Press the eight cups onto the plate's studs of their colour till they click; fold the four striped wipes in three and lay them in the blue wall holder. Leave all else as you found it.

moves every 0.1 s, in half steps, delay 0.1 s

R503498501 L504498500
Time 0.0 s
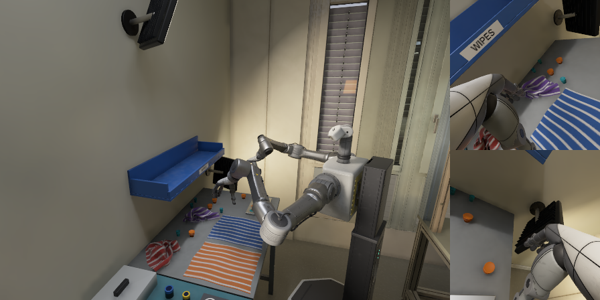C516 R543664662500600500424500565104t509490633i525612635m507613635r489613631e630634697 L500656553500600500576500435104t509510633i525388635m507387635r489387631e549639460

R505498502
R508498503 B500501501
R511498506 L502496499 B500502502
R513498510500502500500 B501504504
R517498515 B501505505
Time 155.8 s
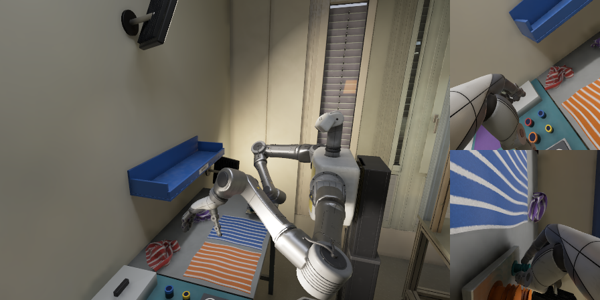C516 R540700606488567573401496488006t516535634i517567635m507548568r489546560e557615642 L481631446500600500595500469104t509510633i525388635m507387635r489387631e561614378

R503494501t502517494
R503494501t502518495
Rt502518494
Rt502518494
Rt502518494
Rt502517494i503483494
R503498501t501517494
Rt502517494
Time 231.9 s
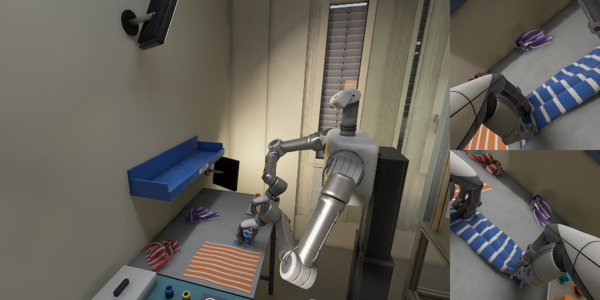C516 R546696573500600500403500525000t517541635i525552635m507554636r489552632e585613646 L527705532494600502593506464021t515468634i524430635m507431635r489430631e565665434

Rt503523491
Rt503523491
Rt503523491 Li501500501
Rt503523491
Rt503523491 Lm500499501
Rt503523491 L502502499
Rt503523491
Rt503523491 Li500502500m500500501
Rt503523491 L500502500t501497500i500505500m500504500r500504500
Rt503523491 L498500501t501496500i500506500m500505500r500505500
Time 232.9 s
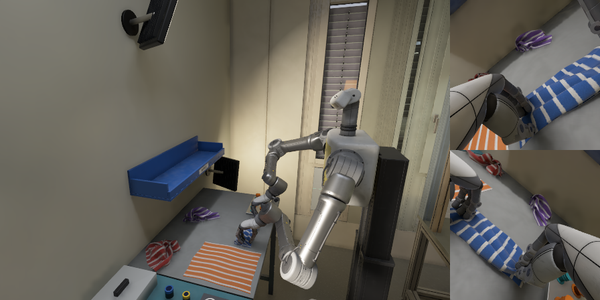C516 R546696573500600500403500525000t517541635i525552635m507554636r489552632e585613646 L527705532494600502593507464021t516468634i525431636m507431635r489430631e565665434

Rt503523491 L498502501t501496500i500507499m500505500r500505500
Rt503523491 L498502501t501496500i500507499m500505500r500505500
Rt503523491 L496500501t501495500i500507500m500505500r500505500
Rt503523491 L496500501t501495500m500505500r500505500
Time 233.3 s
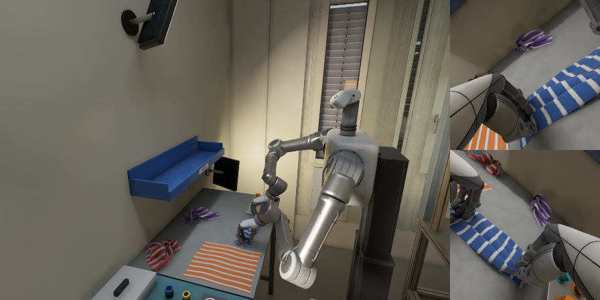C516 R546696573500600500403500525000t517541635i525552635m507554636r489552632e585613646 L526705532494600502593507464011t516465635i525438635m507437635r489436631e565665435

Rt503523491 L496502501t501493500i499506500m500505500r500505500
Rt503523491 L496502499t501496499i499508498m500505500r500505500
Rt503523491 L496502499m500505500r500505500
Rt503523491 Lm500506499r500505500
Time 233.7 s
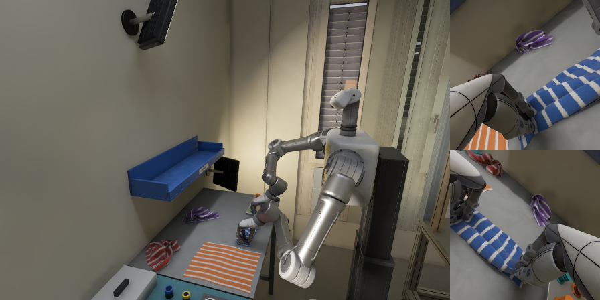C516 R546696573500600500403500525000t517541635i525552635m507554636r489552632e585613646 L525705533494600502593506464006t516465636i525443636m507442636r489443631e564664435

Rt503523491 Lt501494499i500502500m500503500r500504500
Rt503523491 L499500498t502485497i499504499m500502499
Rt503523491 Lt503477493i497508497m499503498
Rt503523491 Lt503474490i496512495m499505497
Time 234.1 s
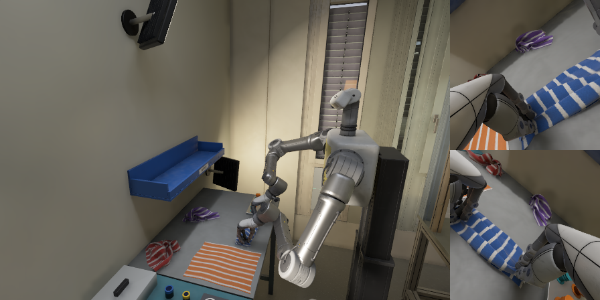C516 R546696573500600500403500525000t517541635i525552635m507554636r489552632e585613646 L524704533494600502593506464000t516463635i525447635m507446635r489448631e564664435

Rt503523491 Lt502478492m499507497
Rt503523491 Lt502480492
Rt503523491 Lt502480492
Rt503523491 Lt502479492
R500494500501500502500t503523491 L502494499t502479492
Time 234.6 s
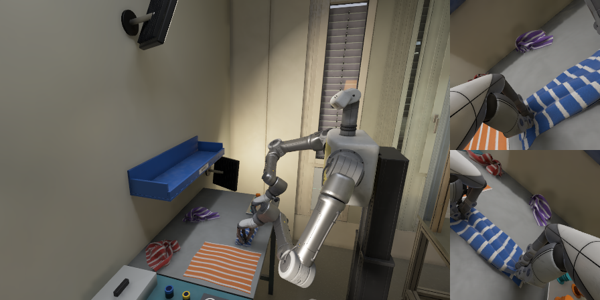C516 R546696573500600500403500525000t517541635i525552635m507554636r489552632e585613646 L524705533494600502593506464000t517457634i523448635m506446636r489448631e564664435

R496486501501502504500t503523491 L502482499500498500500t502479492
R492476503502502506500t503523491 L504466499t502479492m500507496
R490468501503502508500t503523491 L504452499501498502500t502479491i499512495
R488462502503502508500t503523491 L504446499501498502500t502479491
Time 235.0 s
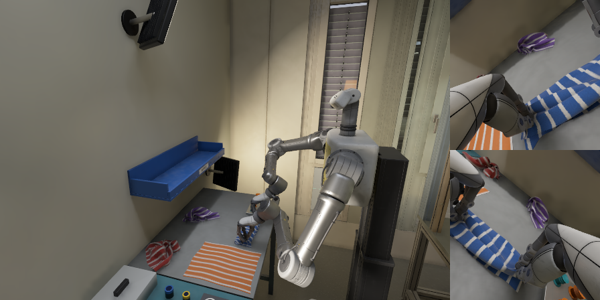C516 R544693573497600501404497526000t517541635i525552635m507554636r489552632e584611647 L525700533494600502593506465000t517457634i523448635m506446636r489448631e563664436

R488462502503504508500t503523491 L504446499501498502500t502479491e482492510
R487462504502504506500t503523491 L504446499501496502500t502479491m500508496e479492513
R487462504504504505500t503523491 L502444499501496502500t502480492
R489464504t503523491 L502448499501496502500t502480492i494509496
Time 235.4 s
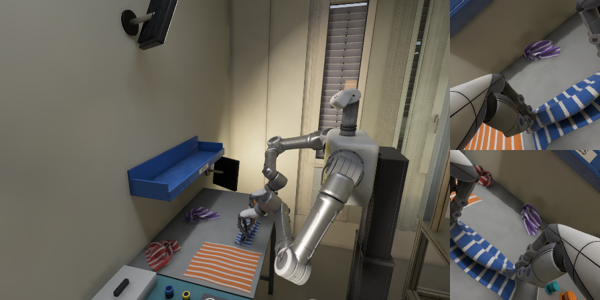C516 R541685574493600502404492529000t517541635i525552635m507554636r489552632e583608647 L525689533493600503594508467000t517456634i527450634m507445636r489448631e561663437

R490468501501502504500t503523491 L500454500499496504500t502480492
R492474503501504504500t503523491 L500464500t502480492i495510495
R496482501t503523491 L501472502501498502500t502479492i498512495
R498488501t503523491 L502482499t502479491i499513494
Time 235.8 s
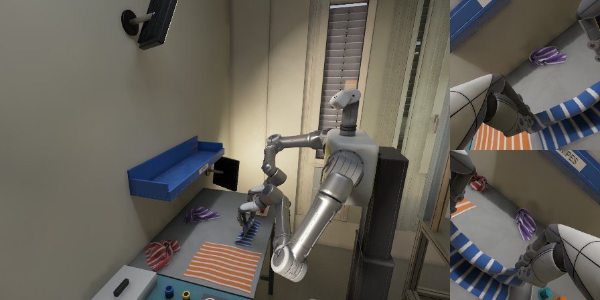C516 R539679575490599504405490531000t517541635i525552635m507554636r489552632e582604647 L525680533490599503595510469000t517456634i523447635m507445636r489448631e558663440

Rt503523491 Lt502479491
Rt503523491 Lt502479492
Rt503523491 Lt502480492i494510496
Rt503523491 Lt502480492i494509496
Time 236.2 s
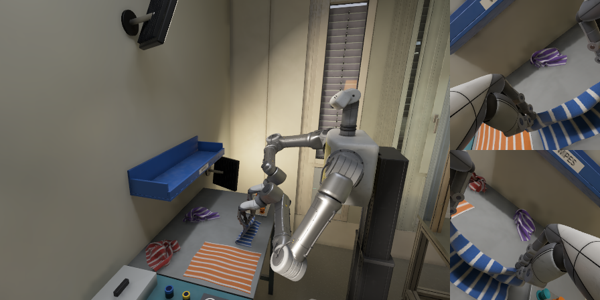C516 R538678575490599504405490531000t517541635i525552635m507554636r489552632e581603647 L525679533490599503595510470000t518455634i528450634m508444636r489448631e558663441

Rt503523491 Lt502480491i494511495
Rt503523491 Lt502480492
R501498497t503523491 Lt502480491
Rt503523491 Lt502480492
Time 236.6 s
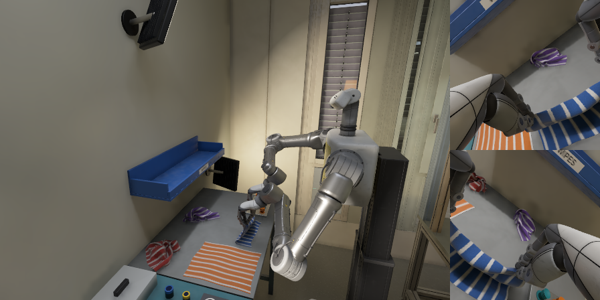C516 R538678575490599504405490531000t517541635i525552635m507554636r489552632e581603647 L525679533490599503595510470000t518456634i524447635m508444636r489448631e558663441

Rt503523491 Lt502480492i498514494
Rt503523491 Lt502480492
Rt503523491 Lt502480491
Rt503523491 Lt502480492i494510496
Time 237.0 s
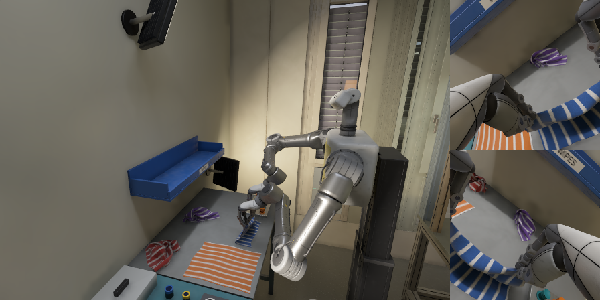C516 R538678575490599504405490531000t517541635i525552635m507554636r489552632e581603647 L525679533490599503595510470000t518455634i528450634m508444636r489448631e558663441

Rt503523491 Lt502480492
Rt503523491 Lt502480492
Rt503523491 Lt502480492i496512495m498509496
Rt503523491 Lt502479492
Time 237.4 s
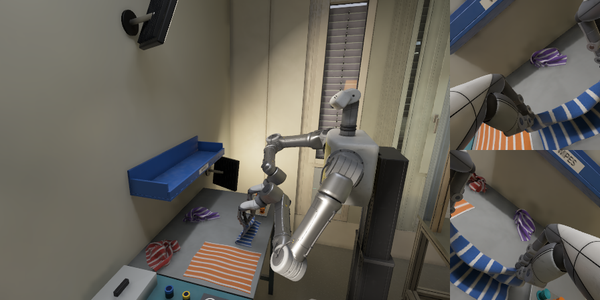C516 R538678575490599504405490531000t517541635i525552635m507554636r489552632e581603647 L525679533490599503595510470000t518455634i525448635m507448635r489448631e558663441

Rt503523491 Lt502480491
Rt503523491 Lt502480491
Rt503523491 Lt501487495i499508497m500500499r500498500
Rt503523491 Lt502484494i499508496m500501498r500496500
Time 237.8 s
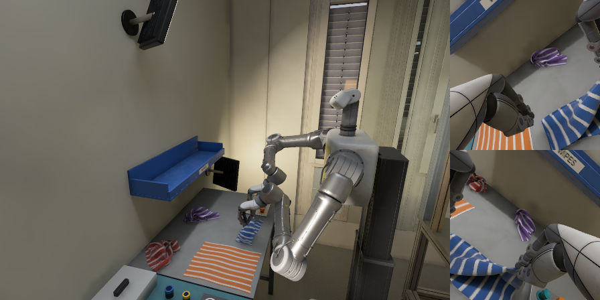C516 R538678575490599504405490531000t517541635i525552635m507554636r489552632e581603647 L525679533490599503595510470000t518456634i524447635m506449635r489448631e558663441

Rt503523491 Lt502482493
Rt503523491 Lt502482493i497509495m500503498
Rt503523491 Lt501493497i498505498m500501500
Rt503523491 Lt500501499i499501499m500499500
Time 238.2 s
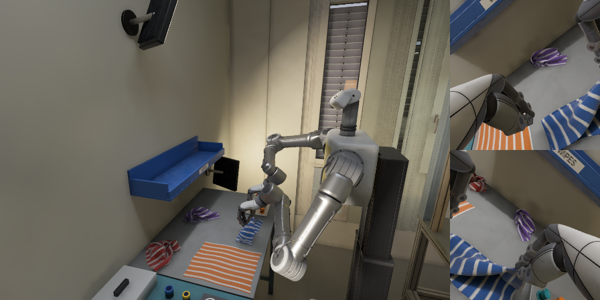C516 R538678575490599504405490531000t517541635i525552635m507554636r489552632e581603647 L525679533490599503595510470000t518453633i525445635m506447634r489445631e558663441

Rt503523491 L502502499t500502500i500501500m500498501r500499500
Rt503523491 L501512502t499508501i501493501m501491501r500492501
Rt503523491 L501524502499500498500t497518501i502483502m501482502r500484500
Rt503523491 L499536503498500494500t496522500i501477500m500481500r500481500e501500497
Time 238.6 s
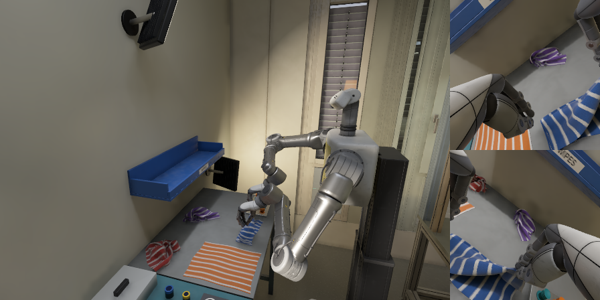C516 R538678575490599504405490531000t517541635i525552635m507554636r489552632e581603647 L524681533490599503595510469002t517459634i526441636m507441635r489440632e558663441

Rt503523491 L499542503498500494500i499482499m500484499r500488499e501500497
Rt503523491 L497544503498500494500i499491499m500490500r500491500e506502498
Rt503523491 L499544504498500494500m500495500r500495500e509504501
Rt503523491 L502542506e508504504
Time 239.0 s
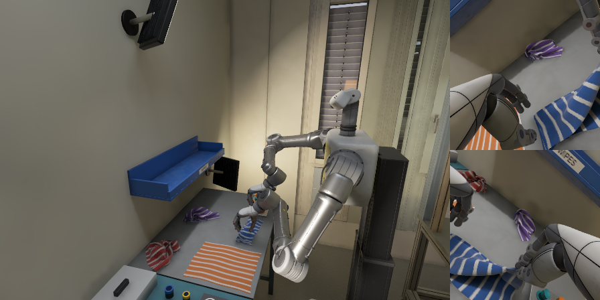C516 R538678575490599504405490531000t517541635i525552635m507554636r489552632e581603647 L524690534495600501595505469041t514478634i526420636m507421636r489422631e559663440

Rt503523491 L503540508499500496500t500499501i499501500
Rt503523491 L503538508
Rt503523491 L503534509501500496500
Rt503523491 L503532509
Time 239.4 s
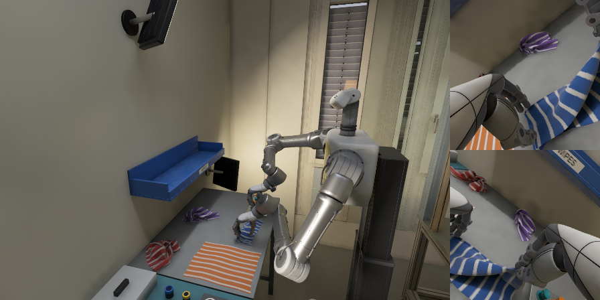C516 R538678575490599504405490531000t517541635i525552635m507554636r489552632e581603647 L524698536498600500595502469041t514478634i525421636m507421635r489420631e561665441

Rt503523491 L503526508499500498500
Rt503523491 L504518505
Rt503523491 L503512503
Rt503523491
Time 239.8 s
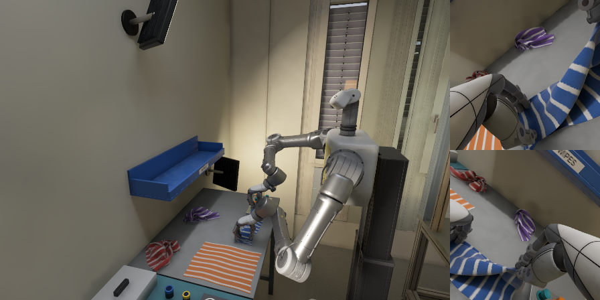C516 R538678575490599504405490531000t517541635i525552635m507554636r489552632e581603647 L525704537499600500595501469040t514478634i525421636m507421635r489420631e563666443

Rt503523491
Rt503523491
Rt503523491
Rt503524491
Rt503523491
Rt503523491
Rt503523491
Rt503523491
Rt503523491
Rt503523491
Rt503523491
Rt503523491
Rt503523491
Rt503523491
Rt503523491
Rt503523491
Rt503523491
Rt503523491
Rt503523491
Rt503523491
Rt503523491
Rt503523491
Rt503523491
Rt503523491
Rt503523491
Rt503523491
Rt503523491
Rt503523491
Rt503523491
Rt503523491
Rt503523491
Rt503523491
Rt503523491
Rt503523491
Rt503523491
Rt503523491
Rt503523491
Rt503523491
Rt503523491
Rt503523491
Rt503523491
Rt503523491
Rt503523491
Rt503523491
Rt503523491
Rt503523491 L502500499
Rt503523491 L502502499
Rt503523491 L502502499
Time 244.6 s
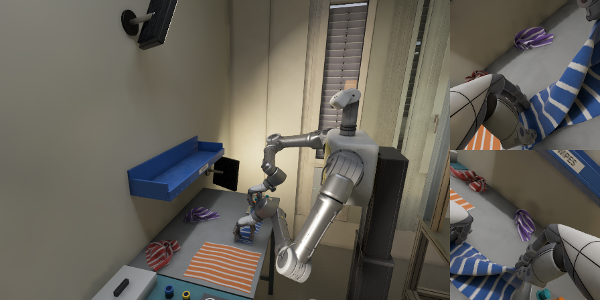C516 R538678575490599504405490531000t517541635i525551635m507554636r489552632e581603647 L525704537499600500595501469040t514478634i525421636m507421635r489420631e563666443

Rt503523491 L502502499
Rt503523491 L502502499
Rt503523491
Rt503523491
Rt503523491
Rt503523491
Rt503523491 Lt500500499
Rt503523491
Rt503523491
Rt503523491
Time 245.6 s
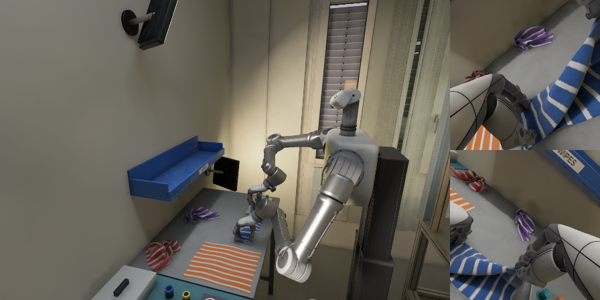C516 R538678575490599504405490531000t517541635i525551635m507554636r489552632e581603647 L524705537499600500595501469040t514478634i525421636m506421635r489420631e563666443

Rt503523491 L502502499
Rt503523491 Lt500500501m500499501
Rt503523491
Rt503523491 Li500499499
Rt503523491 L502504499
Rt503523491
Rt503523491
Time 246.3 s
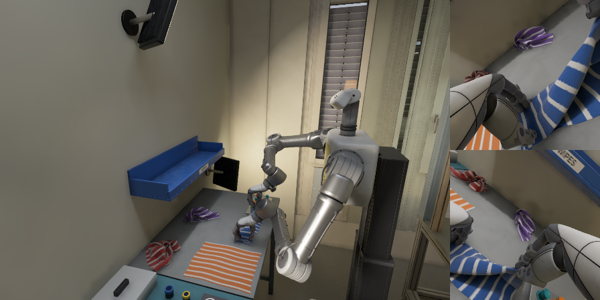C516 R538678575490599504405490531000t517541635i525551635m507554636r489552632e581603647 L524705538499600500595501469040t514478634i525421635m506421635r489420631e563666443

Rt503523491 Lt500500499
Rt503523491
Rt503523491
Rt503523491
Rt503523491 Lm500500501r500502500
Rt503523491 Lt501496501i500503501m500504501r500505500
Rt503523491 Lr500505500
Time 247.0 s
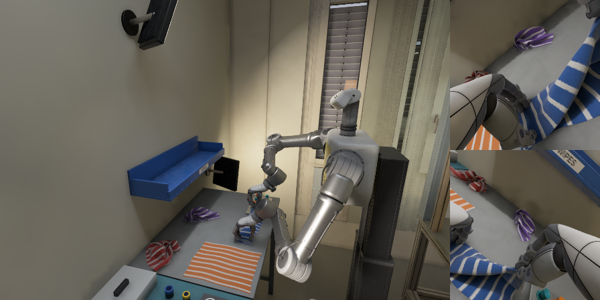C516 R538678575490599504405490531000t517541635i525551635m507554636r489552632e581603647 L524705538499600500595501469040t514478634i525421635m506422635r489422631e563666443

Rt503523491 Li500504500m500505500r500505500
Rt503523491 L503502497t501495500i500506500m500505500r500505500
Rt503523491 Lt501494500i500506500m500505500r500505500
Rt503523491 Lt501494500i500505500m500505500r500505500
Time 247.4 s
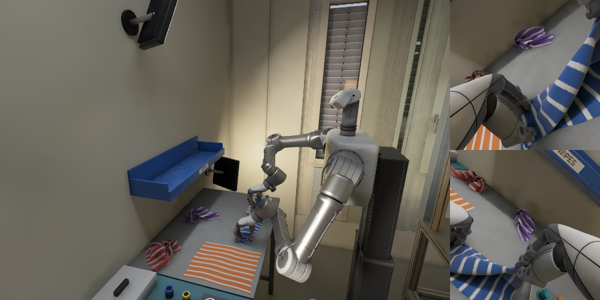C516 R538678575490599504405490531000t517541635i525551635m507554636r489552632e581603647 L524705537499600500595501469030t515474635i525427636m506427635r489428631e563666443

Rt503523491 Lt501494500i500506500m500505500r500505500
Rt503523491 L502504499t501494500i500506500m500505500r500505500
Rt503523491 Lt501493499i500506499m500505500r500506500
Rt503523491 Lt501492499i500507499m500505500r500506500
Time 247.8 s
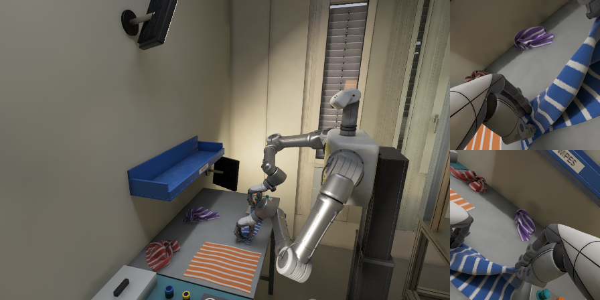C516 R538678575490599504405490531000t517541635i525551635m507554636r489552632e581603647 L524705538499600500595501469021t515469635i525433636m506432635r489435632e563666443

Rt503523491 Lt501492499i500506500m500505500r500506500
Rt503523491 L504502499m500505500r500506500
Rt503523491 Lt501494500i500506500m500505500r500506500
Rt503523491 Lt501494500i500507500m500505500r500506500
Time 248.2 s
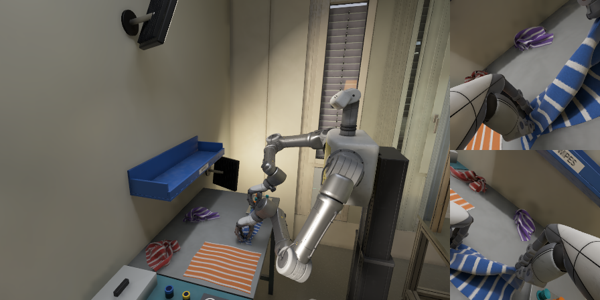C516 R538678575490599504405490531000t517541635i525551635m507554636r489552632e581603647 L524705538499600500595501469010t516464635i525439636m506436636r489443632e563666443

Rt503523491 Lt501493499i500507499m500501499r500505500
Rt503523491 L503504497499500498500t501491499i500508498m500500499
Rt503523491 Lt501495499i499505498m500501499r500501499
Rt503523491 Lt501490497i498507498m500504500
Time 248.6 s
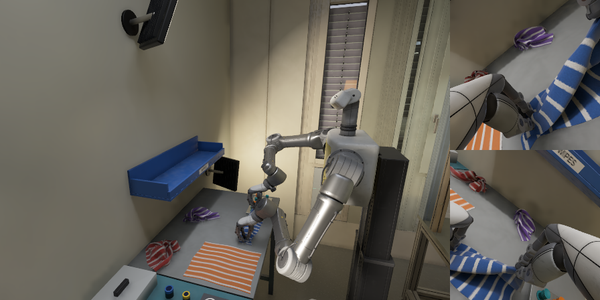C516 R538678575490599504405490531000t517541635i525551635m507554636r489552632e581603647 L525705537499600500595500469004t517461636i526444636m507437635r489448632e563666443

Rt503523491 Lt502482493i497511496m500507498
Rt503523491 Lt503476490i496515494m500508497
Rt503523491 Lt502477491
Rt503523491 Lt502478491
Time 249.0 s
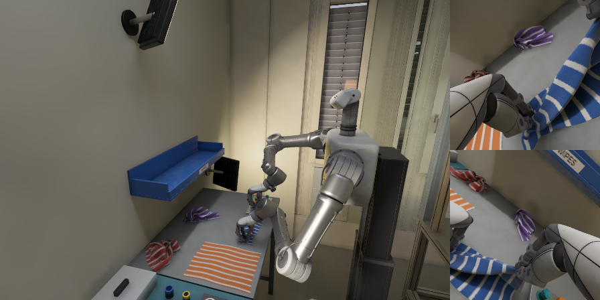C516 R538678575490599504405490531000t517541635i525551635m507554636r489552632e581603647 L524705537500600500595500469000t517457634i525445636m507442634r489448631e563666443

Rt503523491 Lt502479491
Rt503523491 L502504499t502479491
Rt503523491 Lt502479491
Rt503523491 Lt502479492
Rt503523491 Lt502479492
Rt503523491 Lt502479491
Rt503523491 Lt502479491
Rt503523491 Lt502479491
Rt503523491 Lt502479491
Rt503523491 Lt502479491
Rt503523491 Lt502479491
Rt503523491 Lt502479491
Rt503523491 Lt502479491
Rt503523491 Lt502479491
Rt503523491 Lt502479491
R500500500t503523491 L501496497501500502500t502479492
R501500502t503523491 L501486496501500504500t502479492
R502498506497500499500t503523491 L500474494502500506500t502479491
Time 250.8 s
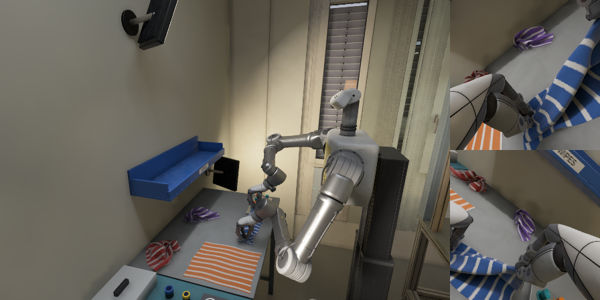C516 R538679575490599504405490531000t517541635i525551635m507554636r489552632e581603647 L524704537499600500595501469000t517457634i525444636m507443633r489448631e563666443

R504498507497500497500t503523491 L502464493502500506500t502479492i497515494
R505496509t503523491 L502458493502500506500t502479492
R503496508t503523491 L500458494502500506500t502479492
R500494506t503523491 L498458494502500506500t502479492m499502500
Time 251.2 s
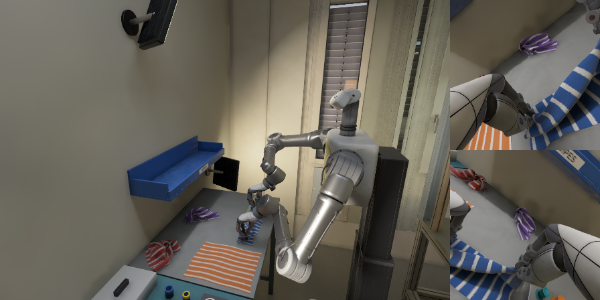C516 R539678577492600503405491531000t517541635i525551635m507554636r489552632e583602649 L524697536495600502595505469000t518456634i525444636m507444633r489448631e563666442

R500494506t503523491 L498458494502500506500t502479492e483490499
R502492506501500502500t503523491 L499458496t502479491i496517493
R502492506t503523491 L499460496501500502500t502479491m500502499
R501492504501500502500t503523491 L499462496501500502500t502479491
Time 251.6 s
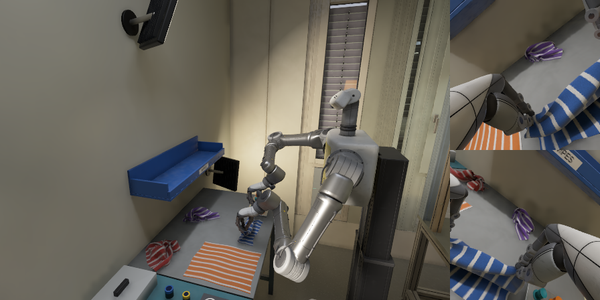C516 R538677578491600503405491531000t517541635i525551635m507554636r489552632e584601650 L523689535492600503595509469000t518455634i526444636m506445633r489448631e561664441

R501494504501500502500t503523491 L499466496t502479491
R501494502t503523491 L499474496501500502500t502479491
R501496502501500502500t503523491 L499482498501500502500t502479491
Rt503523491 Lt502479491
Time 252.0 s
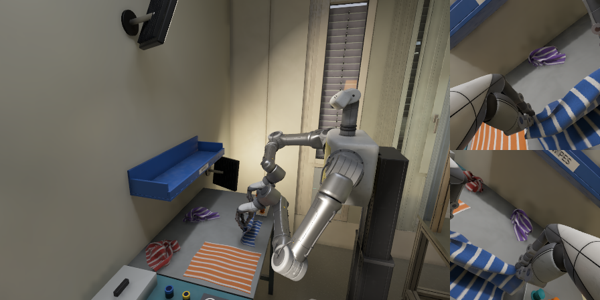C516 R538676579490599503405490531000t517541635i525551635m507554636r489552632e584600651 L523683535491600503595510469000t518455634i526444636m506445633r489448631e559663442

Rt503523491 L502494499t502479491
Rt503523491 Lt502479491
Rt503523491 Lt502479491
R504496499t503523491 L501498497t502479491
R502480499t503523491 L499482498t502479491
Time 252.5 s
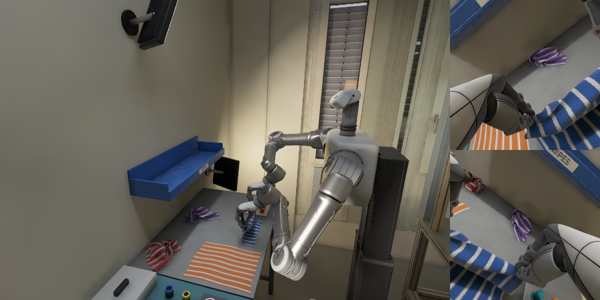C516 R538676579490599503405489531000t517541635i525551635m507554636r489552632e585600651 L523682535490599503595510469000t518455634i526444636m506445633r489448631e558663442

R500458500501500502500t503523491 L498460501501500502500t502479491e478488511
R496434501t503523491 L494434502t502479491e466482520
R496420501501500502500t503523491 L492418503501500504500t502479491e461480528
R494410502503500503500t503523491 L489410504t502479491e458478537
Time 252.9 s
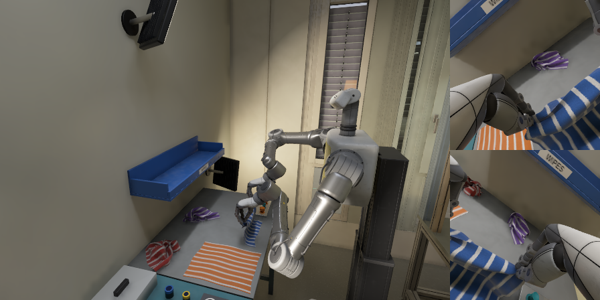C516 R538669580489599503406488531000t517541635i525551635m507554636r489552632e584595652 L522674535490599504595511469000t518455634i526444636m506445633r489448631e555661444

R493408504503500503500t503523491 L487408506499500504500t502479491e455474542
R488408508501500504500t503523491 L486408509499500504500t502479491e453468547
R485410513501500504500t503523491 L484410514499500504500t502479491e451466550
R483414518501500504500t503523491 L481412519501500504500t502479491e444456548
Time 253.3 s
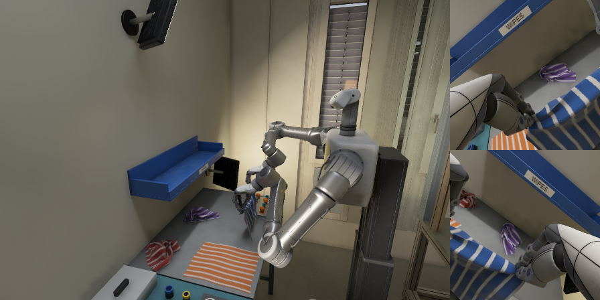C516 R536650581486599504406486531000t517541635i525551635m507554636r489552632e585582653 L519656536487599504594514469000t518455634i526444636m506445633r489448631e546656452

R479414520501500504500t503523491 L478412522502500506500t502479491e410408520
R475414521501500504500t503523491 L476414523502500506500t502479491e392370500
R474414523502500506500t503523491 L473414521502500506500t502479491e405366500
R474416523502500506500t503523491 L475414521501500504500t502479491e430386511
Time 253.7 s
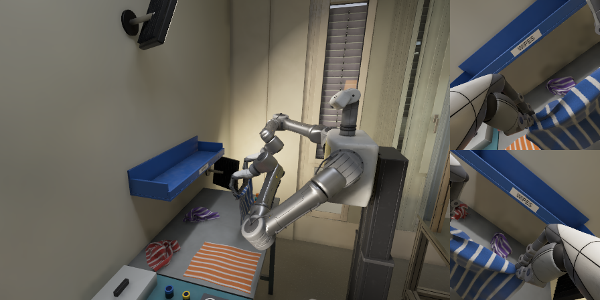C516 R531632585483598505406483531000t517541635i525551635m507554636r489552632e590569656 L514638541483598505594518469000t518455634i526444636m506445633r489448631e529639458

R477416525502500506500t503523491 L476414523501500504500t502479491e447402518
R477416525502500506500t503523491 L477414525502500506500t502479491e458412520
R475416525502500506500t503523491 L475416525502500506500t502479491e463410516
R474416523502500506500t503523491 L475414525504500505500t502479491e464390506
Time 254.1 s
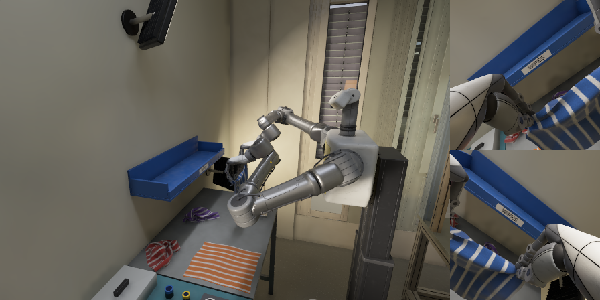C516 R525615591480598507407479530000t517541635i525551635m507554636r489552632e596559658 L508621546480598506593521470000t518455634i526444636m506445633r489448631e517618461

R474416523502500506500t503523491 L474414523504500505500t502479491e467368496
R475416525502500506500t503523491 L474414523504500505500t502479491e475360487
R473416526502500506500t503523491 L475416525502502506500t502479491e485360492
R472420530502500506500t503523491 L472418530502502506500t502479491e497366497
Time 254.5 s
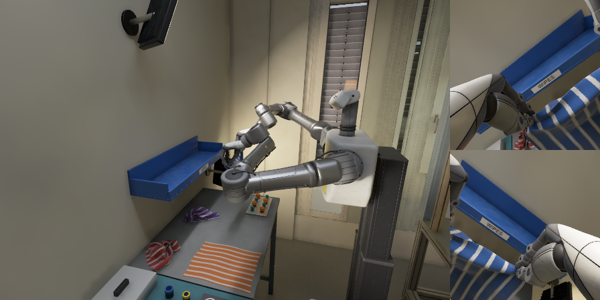C516 R519598596476597508408475530000t517541635i525551635m507554636r489552632e602552659 L502604552476597507592525470000t518455634i526444636m506445633r489448631e511592462

R469424533502500506500t503523491 L469420533504500505500t502479491e503382503
R466424539502500506500t503523491 L464422537t502479491e506418517
R463428542502500506500t503523491 L463428540503500503500t502479491e505450528
R462432544502500506500t503523491 L462432544502502506500t502479491
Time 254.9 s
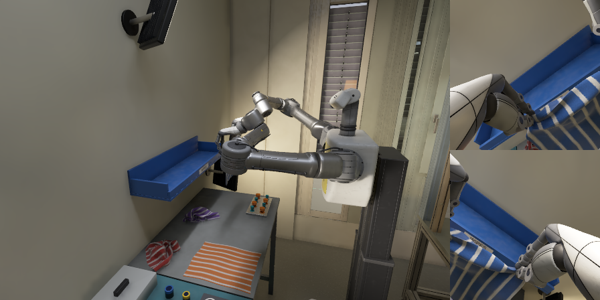C516 R512582604473596509409472530000t517541635i525551635m507554636r489552632e605547659 L495587559473596508591528471000t518455634i526444636m506445633r489448631e511568464

R460434545502500506500t503523491 L461434547503502508500t502479491
R460438545502500506500t503523491 L458438546t502479491
R459442543502500506500t503523491 L458442546504500505500t502479491
R457450542502500506500t503523491 L455452542504500505500t502479491
